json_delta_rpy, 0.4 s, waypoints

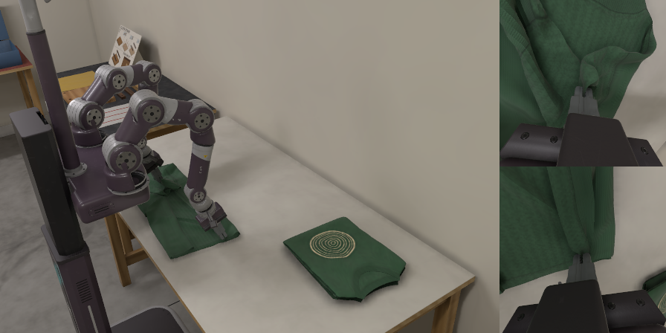R 346 -227 28, 34 -5 -94, 94 -5 35, 3. L 312 259 46, 32 9 -94, 94 10 33, 4. Base. Camera -291 -1532 1137, 44 74 -50, 84 -54 -6

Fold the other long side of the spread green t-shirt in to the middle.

{"right": {"position": {"x": -0.6, "y": 0.7, "z": -3.6}, "grip": 0.01}, "left": {"position": {"x": -1.3, "y": -0.3, "z": -5.1}, "rotation": {"roll": 0.0, "pitch": 0.0, "yaw": 0.2}, "grip": 0.02}, "base": {"forward": 0.1, "left": 0.0, "turn_left": 0.0}}
